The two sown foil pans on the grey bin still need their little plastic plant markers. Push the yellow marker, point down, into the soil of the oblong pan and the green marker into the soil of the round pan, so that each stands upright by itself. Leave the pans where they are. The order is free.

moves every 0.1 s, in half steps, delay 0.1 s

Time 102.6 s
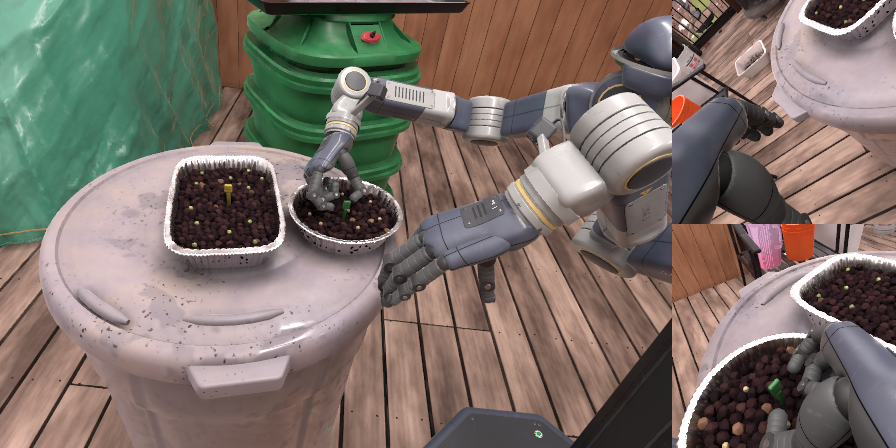C537 R516617413541574447420501439023t517520606i517574607m507544574r490540566l479539559e589593470 L539593343500600500600500495096t515512623i521394624m504394625r487393622l472396602e610591374

hold
hold
hold
hold
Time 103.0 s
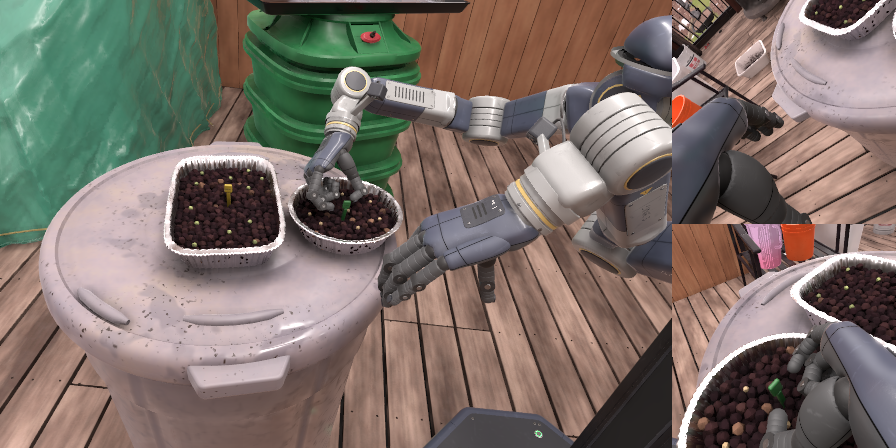C537 R516617413541574447420501439023t517520606i517574607m507544574r490540566l479539559e589593470 L539593343500600500600500495096t515512623i521394624m504394625r487393622l472396602e610591374

hold
hold
hold
hold
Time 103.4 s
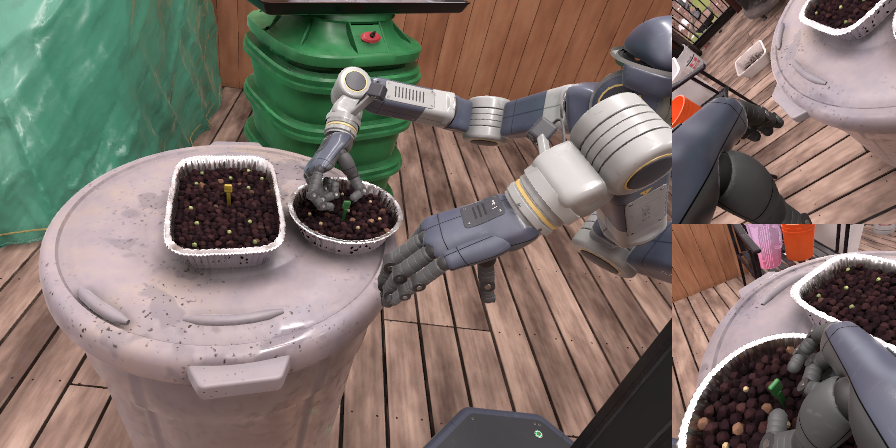C537 R516617413541574447420501439023t517520606i517574607m507544574r490540566l479539559e589593470 L539593343500600500600500495096t515512623i521394624m504394625r487393622l472396602e610591374

hold
hold
hold
hold
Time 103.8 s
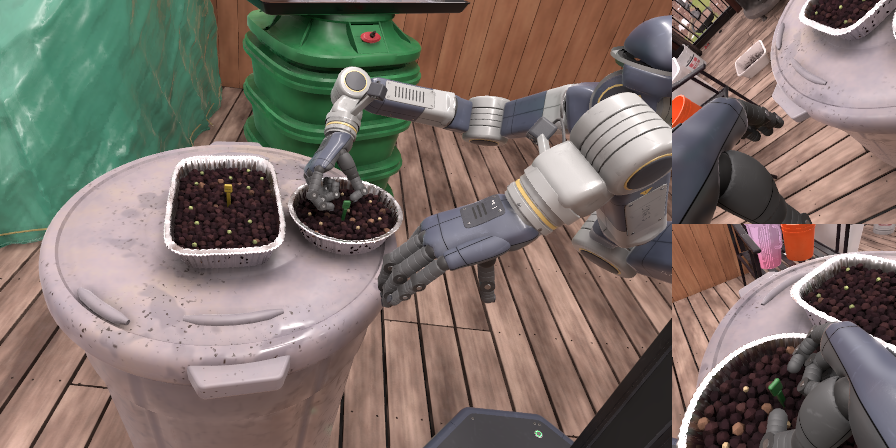C537 R516617413541574447420501439023t517520606i517574607m507544574r490540566l479539559e589593470 L539593343500600500600500495096t515512623i521394624m504394625r487393622l472396602e610591374

hold
hold
hold
hold
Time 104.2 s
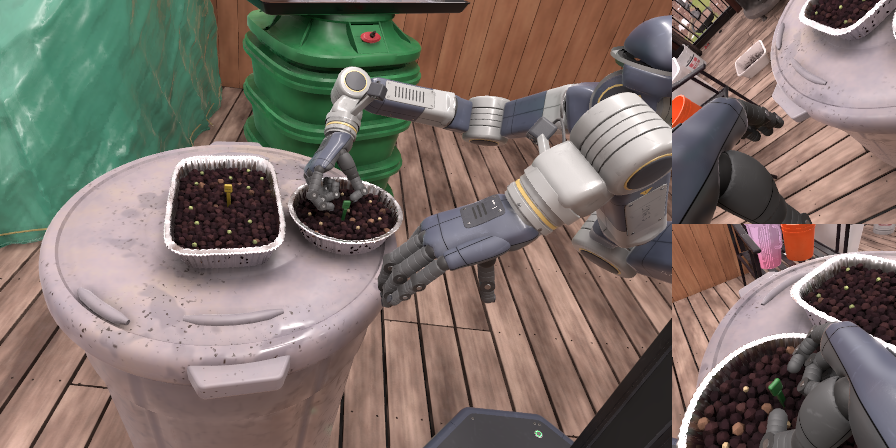C537 R516617413541574447420501439023t517520606i517574607m507544574r490540566l479539559e589593470 L539593343500600500600500495096t515512623i521394624m504394625r487393622l472396602e610591374

hold
hold
hold
hold
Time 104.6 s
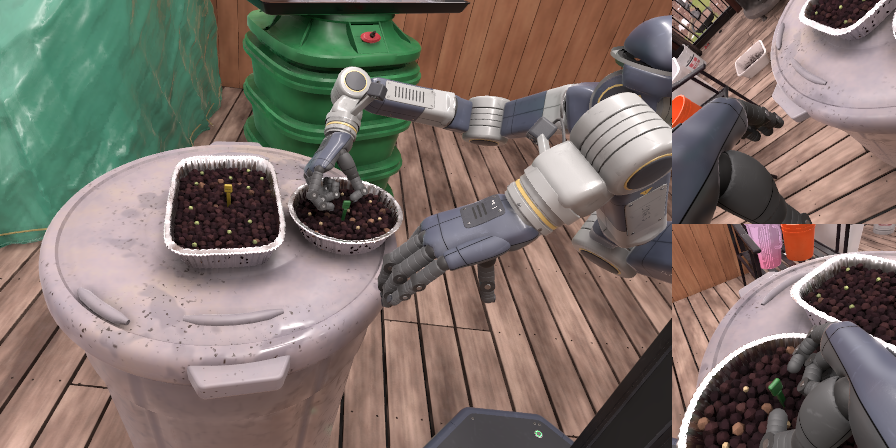C537 R516617413541574447420501439023t517520606i517574607m507544574r490540566l479539559e589593470 L539593343500600500600500495096t515512623i521394624m504394625r487393622l472396602e610591374

hold
hold
hold
hold
